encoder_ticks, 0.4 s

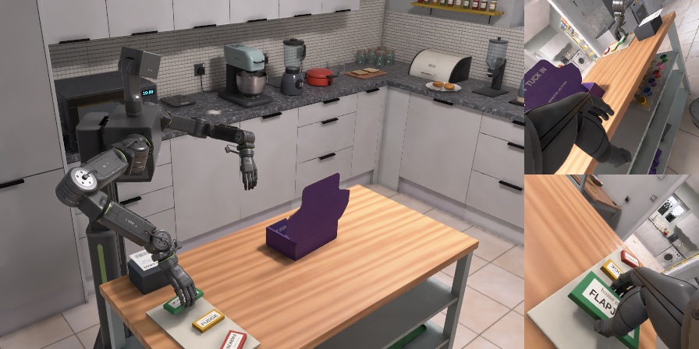R joints 73 117 -116 119 24 -35 87, 259 -559 47, 0 0 -100, 74 -67 0, 47, tips 13 9 104, 18 69 105, 3 69 105, -11 69 103, -23 66 92. L joints 53 46 -59 104 89 -64 -37, 472 102 119, 0 -5 -100, -13 99 -5, 60, tips 13 -3 105, 18 -75 105, 4 -75 105, -11 -76 102, -23 -75 91. Torso joints 793. Base. Camera 407 -1911 1107, 6 90 -42, 100 -6 1
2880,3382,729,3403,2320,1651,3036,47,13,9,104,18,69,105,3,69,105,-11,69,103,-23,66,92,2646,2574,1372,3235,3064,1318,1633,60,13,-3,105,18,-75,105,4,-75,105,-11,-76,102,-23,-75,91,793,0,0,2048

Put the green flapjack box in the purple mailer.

2826,3319,873,3484,2413,1595,2917,32,13,22,103,18,60,105,3,66,104,-11,67,102,-23,65,92,2646,2574,1372,3234,3065,1318,1632,60,13,-3,104,18,-76,105,4,-75,105,-11,-76,102,-23,-74,92,793,0,0,2048
